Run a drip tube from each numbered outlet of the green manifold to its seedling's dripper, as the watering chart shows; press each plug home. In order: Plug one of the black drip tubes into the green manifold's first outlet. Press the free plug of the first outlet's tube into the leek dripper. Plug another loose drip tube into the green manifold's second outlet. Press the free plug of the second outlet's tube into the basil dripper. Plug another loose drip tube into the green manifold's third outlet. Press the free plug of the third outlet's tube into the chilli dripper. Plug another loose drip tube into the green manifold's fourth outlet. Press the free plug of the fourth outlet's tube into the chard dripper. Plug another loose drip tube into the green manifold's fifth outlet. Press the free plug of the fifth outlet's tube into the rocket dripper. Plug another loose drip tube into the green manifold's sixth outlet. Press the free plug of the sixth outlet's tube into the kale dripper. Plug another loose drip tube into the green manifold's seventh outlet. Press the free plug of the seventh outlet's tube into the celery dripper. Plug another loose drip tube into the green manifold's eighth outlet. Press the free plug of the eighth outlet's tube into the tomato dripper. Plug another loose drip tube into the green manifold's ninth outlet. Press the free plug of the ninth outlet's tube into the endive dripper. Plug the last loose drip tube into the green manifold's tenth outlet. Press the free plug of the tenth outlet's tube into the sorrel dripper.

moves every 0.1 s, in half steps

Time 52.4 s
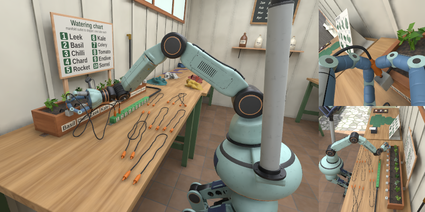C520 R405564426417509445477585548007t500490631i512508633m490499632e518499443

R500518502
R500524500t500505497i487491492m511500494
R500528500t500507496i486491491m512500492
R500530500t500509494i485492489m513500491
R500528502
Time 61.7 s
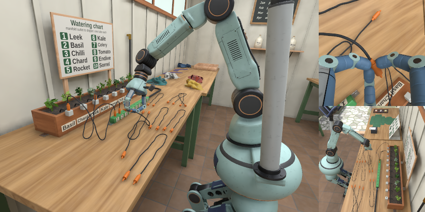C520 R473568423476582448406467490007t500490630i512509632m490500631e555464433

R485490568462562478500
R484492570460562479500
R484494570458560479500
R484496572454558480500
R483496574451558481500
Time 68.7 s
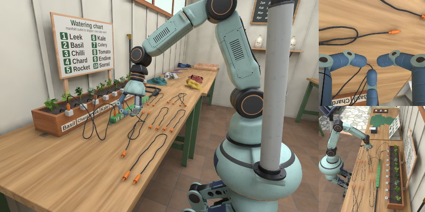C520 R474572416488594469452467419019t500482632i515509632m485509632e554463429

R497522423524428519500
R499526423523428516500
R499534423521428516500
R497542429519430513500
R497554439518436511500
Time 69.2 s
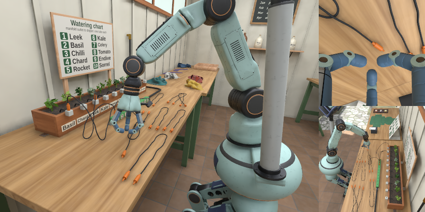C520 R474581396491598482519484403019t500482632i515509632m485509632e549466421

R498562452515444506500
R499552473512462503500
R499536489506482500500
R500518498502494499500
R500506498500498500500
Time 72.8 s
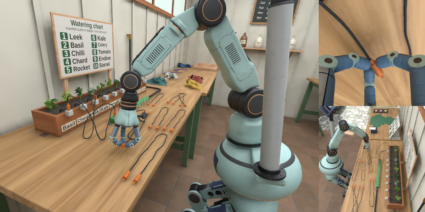C520 R472589393489598482526486405007t500490630i513508632m490501631e543469419

R495392538478568497500t500504498i489493493m509500495
R492400549475574494500i488492492m510499494
R490416557473574491500t500505497i487492491m511499493
R488428563474572489500t500506496i486491490m512498492
R489438567472572489500
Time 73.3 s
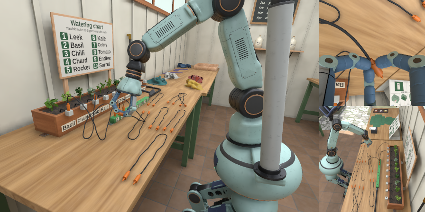C520 R469564406479593471461465415007t500490630i512508632m490500631e559461425

R488448571470570486500
R488454573469570484500
R487462577469570484500
R486466579469568484500
R486470581465566485500
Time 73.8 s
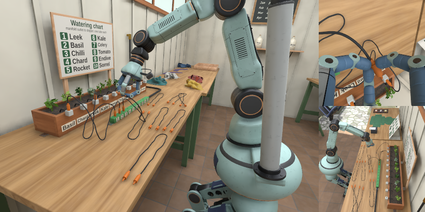C520 R466551426469587462415457470006t500490630i512508632m491499631e562460430

R484474587463568484500i487491491m511501493
R483478591461568482500
R485482593459566481500
R484486597456564485500
R483488599454562484500
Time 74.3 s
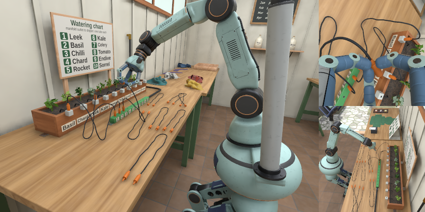C520 R461545451456577453412474540006t500490630i512508632m491499631e558463438

R480490602452560486500
R480494602450558487500
R481496607447558489500
R480498611443554490500i488490491m512501493
R479500614440550491500
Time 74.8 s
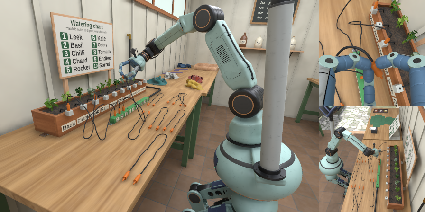C520 R456542480438559448446516582006t500490630i512508632m491499631e551473454

R477506614438548493500
R474512617435544496500
R473518621433538497500
R472532619434530500500
R470546610439524505500
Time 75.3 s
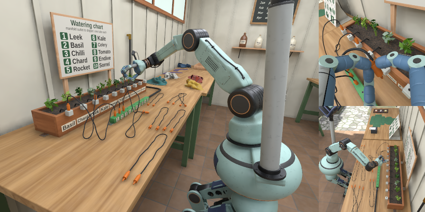C520 R449546511422531446478567571006t500490630i512508632m491499631e545495478

R472558586451516506500
R476564556464508505500
R483552527478504505500
R489540510489502503500
R496520501t500504497i490490493m511503494
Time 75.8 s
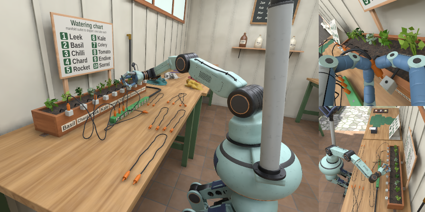C520 R444559525417512445480585549006t500490630i512508632m491499631e541522491

Rt500503498i492491494m509504496
hold
Rt500504498i489493494m509501496
hold
hold
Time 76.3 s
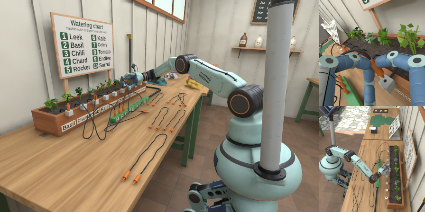C520 R444560525417512445480585549006t500490631i513508633m491500631e541522491

hold
hold
hold
hold
hold
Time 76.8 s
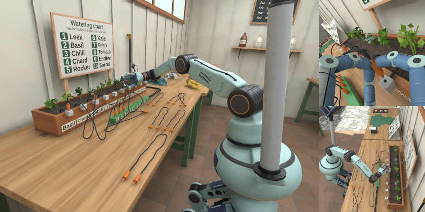C520 R444560525417512445480585549006t500490631i513508633m491500632e541522491

hold
hold
hold
R500504502496500501500
R501508502493500504500
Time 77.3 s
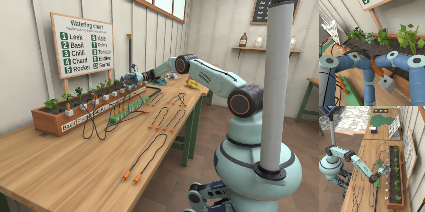C520 R443560525417511445479585548006t500490631i513508633m491500632e541523491

R504512501492500506500
R504512501493500504500
R500510500495500503500
R499512498
R497510495
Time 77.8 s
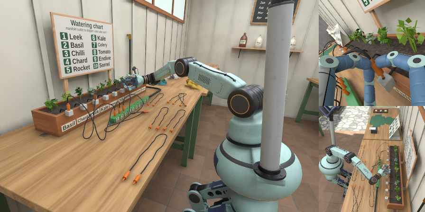C520 R444563525417505445476587544006t500490631i513508633m491500632e541527492

R497508495
R499510498
R500514500
R500516500
R500522500t500506496i487492491m510500493
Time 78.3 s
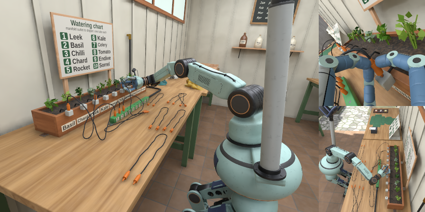C520 R444565524417505445476587544007t500490631i513507633m491499632e540528492

R500528500i485492490m511500492
R500530502t500508494i484492489m512499491
R498526501t500509494i484494490
R498522501i483494490
hold
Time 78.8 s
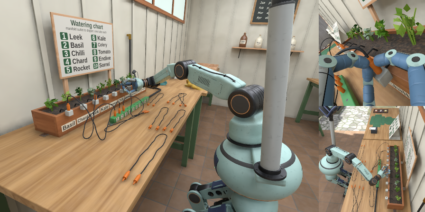C520 R444568525417505445476586544008t500487632i514504633m491497631e540530493

hold
R498510500t500505497i491497495m506500496
R498506500t500501500i499500500m500501500
R500502500t500498500i502501500m498501500
R500500500t500496500i503502500m496503500
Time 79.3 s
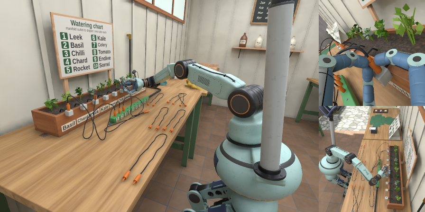C520 R444568525417505445476587544011t500486632i515505633m490498631e540530493

R503496505t500494500i503504499m492507500
R508490510t500494500i502505499m494509501
R516484517t500498500i500503500
R528480521t500501500i499501500m499505501
R545474528503506495500
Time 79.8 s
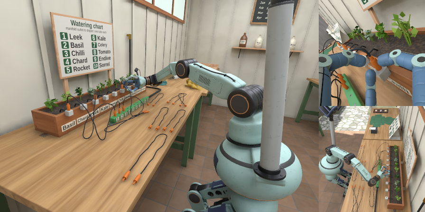C520 R449565529417506445477587544021t500481632i517509632m484508632e542529494

R558466533513510491500i499500500m501502500
R567446536532510488500
R568436532551506484500
R554438499563498481500
R536454456563486479500
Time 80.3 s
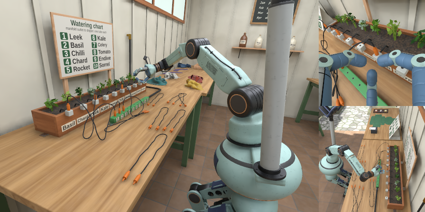C520 R465551534417536458489564576020t500482632i516509632m485509632e552502488

R526472414559476478500
R522492390549472477500
R519500377545466478500
R517506376540462481500
R516510378537458485500
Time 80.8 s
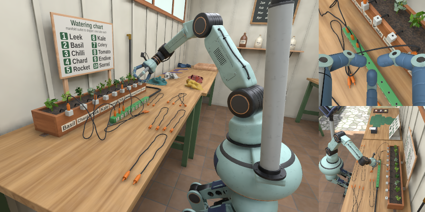C520 R471551504437567460472529592020t500482632i516509632m485509632e555476464

R516512378536456487500
R514512378534452490500
R513512375533448492500
R513514375533446494500
R514514378532444496500
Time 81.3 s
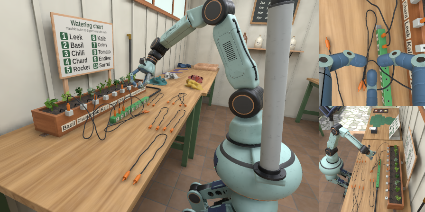C520 R475555471460583462434503575020t500482632i516509632m485509632e559465444

R514514378529440499500
R514516380527438501500
R514518378526436503500
R514516380526434504500
R514516380523430506500
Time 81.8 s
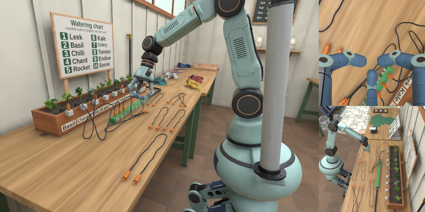C520 R480559438479592468404487523020t500482632i516509632m485509632e564460431

R514518382523428508500
R513520384520428511500
R515522384520428511500
R514524386518428511500
R514524388515428512500
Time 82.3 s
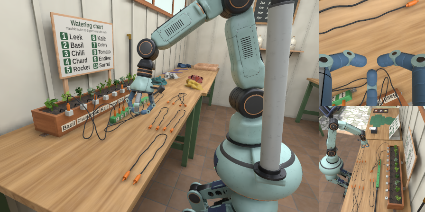C520 R484566406489597476414479454020t500482632i516509632m485509632e565459425

R513528390515428514500
R513530392515428514500
R513532392515426514500
R513536392513426516500
R514544396511428515500
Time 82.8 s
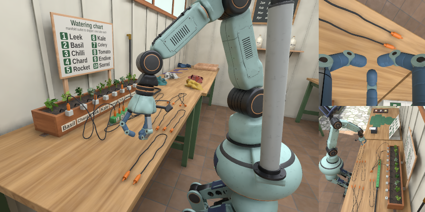C520 R488575377490598484466481408020t500482632i516509632m485509632e559461418

R515552401511430513500
R511560416512436509500
R508562436511448507500
R504552462507466504500
R502534484504482501500
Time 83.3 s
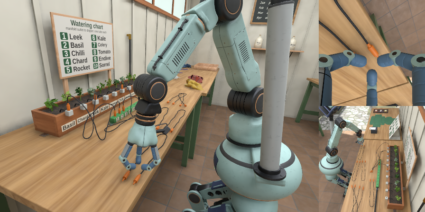C520 R490589359490599489513490401020t500482632i516509632m485509632e548467406

R500518498
R500506500500498500500
hold
hold
R499518504t500496500i503502500m496502500
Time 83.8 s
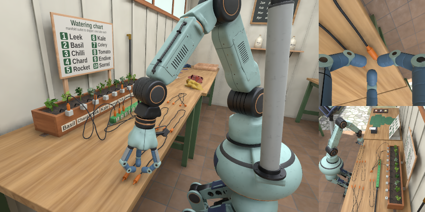C520 R490591359490599489516490402020t500482632i516509632m484509632e547468405

R497538505
R497548505t500496500i503502500
R496544501
R498526500500500502500
hold
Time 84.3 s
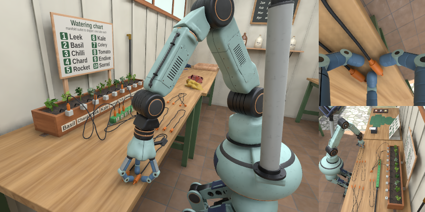C520 R489600360490599489515490402028t500478631i519511632m481511632e541472402

Rt500499502
Ri501500501
Rt500504502i497498501m504498500
hold
Rm504498500
Rt500503501i496497500m504498500
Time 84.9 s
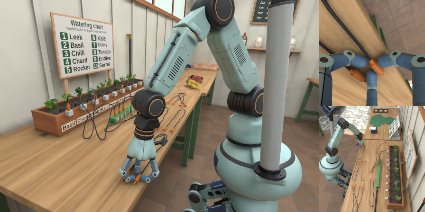C520 R490600360490599489515491402020t500483632i516509632m484509633e541472402

Rm504498500
Rt500502501i496498500m504497500
Rt500503501i501501501m499500500
Rt500499500i498499499m503499498
Rt500503498i493496496m508496495
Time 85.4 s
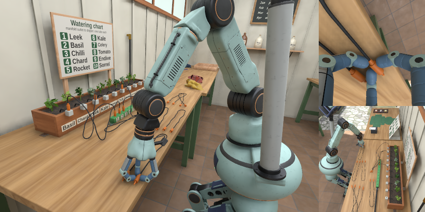C520 R490600360490599489515491402015t500486631i514508632m486507632e541472402

Rt500506496i489493493m513493492
Rt500508496i487493492m513493491
hold
hold
Rt500505497m511498493
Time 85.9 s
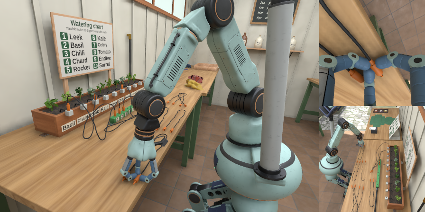C520 R490601360490599489515490402008t500489630i512508631m490501630e541472402

Ri487492492
R498500500500502500500t500505497
R498488500498506500500i487492493
R497472503496514499500t500506497
R496446516491532496500t500503499i491494495m508501496
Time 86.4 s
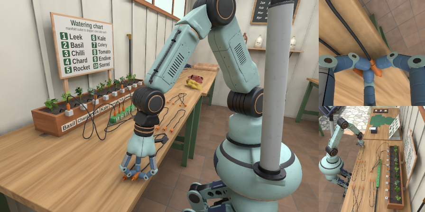C520 R489597361490599487507488401007t500490630i512508632m490500630e543471404

R495428528485548492500
R488422547483562487500t500504498i490492493m509501495
R485426560480570482500t500505497i489492492m511500494
R482438570478572480500t500506497i487491491m512499493
R481448576479572478500
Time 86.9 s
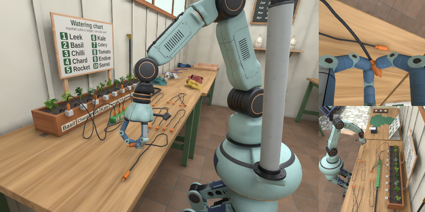C520 R486577376492596475446475419007t500490630i512508632m490500631e554463416

R479456581479572476500
R478462585479570476500t500506496
R477466589477570478500m512499492
R477470591474570479500
R476476595472570479500
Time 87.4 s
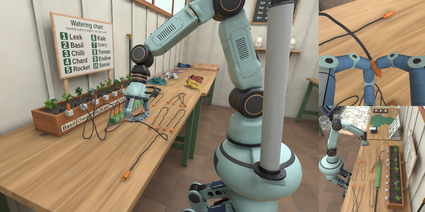C520 R480567399490590458405479477007t500490630i511509632m490500631e558461425

R477478599470570478500
R476480601469570478500
R476484601466566479500
R473486607463566482500
R472486610461566484500
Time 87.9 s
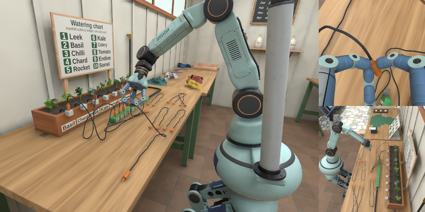C520 R472562427474577441409502542007t500490630i511509632m490499631e555464434

R473488613458564485500
R475490613456562487500
R472490619453562490500
R471492621450560494500
R471496623447556499500
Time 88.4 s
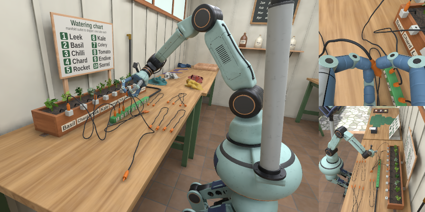C520 R464558459445552435446538575007t500490630i511509632m490499631e550471450

R469500622446550503500
R470504620445546505500
R470514618445542507500
R474542601447536507500
R481570576451528504500
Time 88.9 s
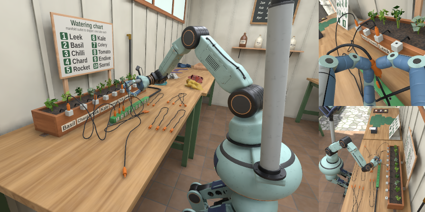C520 R456563489420518442472573562007t500490630i512509632m490499631e544489471

R495586538461518498500
R508590508473510493500t500506496i486490490m512499492
R514570493484506492500t500505497i488491492m511500494
R513544491491504494500t500504498i490492493m509501495
R508520494
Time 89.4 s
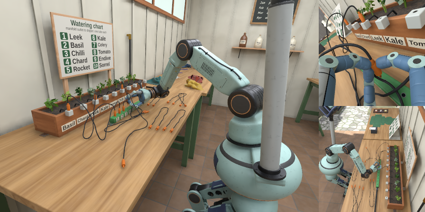C520 R458580492417511446480585549007t500490631i512509633m490499631e540503480

R503506497499500498500m509501495
hold
hold
hold
hold
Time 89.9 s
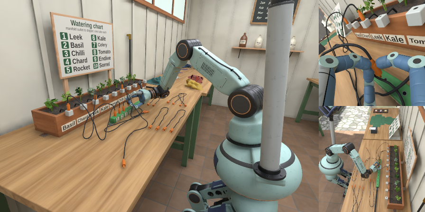C520 R458580492417512446480585549007t500490631i512509633m490499631e540503480

R498506501501498502500
R498510501503498503500
R498512501505498503500
R498512501
R498512500502500500500
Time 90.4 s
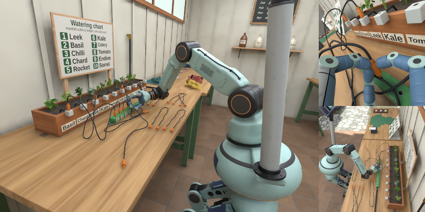C520 R458583492418512445478583551007t500490631i512509633m490499631e539506481

R499510498
R497510495
R497508495
R499508498
R500508500
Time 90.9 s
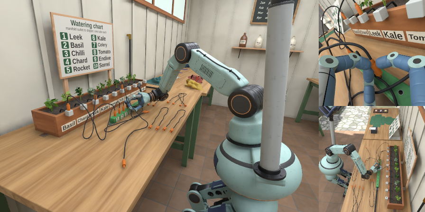C520 R457585491417512445478583551007t500490631i512509633m490499631e538507482

hold
Rt500505497i488491492m510500494
Rt500506496i487490491m512500493
Rt500507496i486490490m513499492
R500500500
R500492500
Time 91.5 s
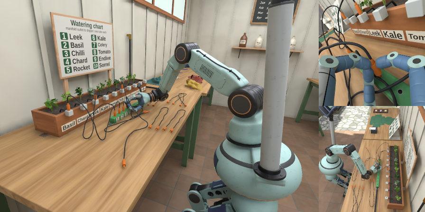C520 R457585491417512445478583551006t500490631i512509633m491499631e538508482

R500478500t500506496i487491491m511500493
R500460500t500504497i489491493m510501495
R500446500
R501438502
R502436509
